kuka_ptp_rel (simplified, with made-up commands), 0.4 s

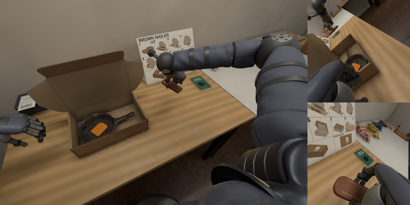R joints 101 53 -114 105 58 -91 132, 561 -352 932, 16 4 -99, 27 -96 0, 41, tips 15 20 124, 24 75 126, 6 76 125, -10 43 55, -22 42 51. L joints 44 46 -26 93 93 -99 -60, 497 261 943, 0 0 -100, 5 100 0, 33, tips 14 -23 124, 20 -71 125, 4 -71 125, -13 -72 122, -28 -74 109. Torso joints 671. Base. Head -26 48. Camera 121 -35 1380, 60 -29 -74, -44 -90 0

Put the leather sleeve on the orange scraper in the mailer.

R: PTP_REL {A1 -0.05, A2 -5.16, A3 0.82, A4 12.98, A5 -3.28, A6 0.63, A7 0.03}
R: GRIP(25.7)
L: PTP_REL {A1 0.25, A2 0.00, A3 0.03, A4 0.00, A5 0.12, A6 -0.20, A7 0.18}
L: GRIP(33.6)
SET_torso({t1 -2.2})
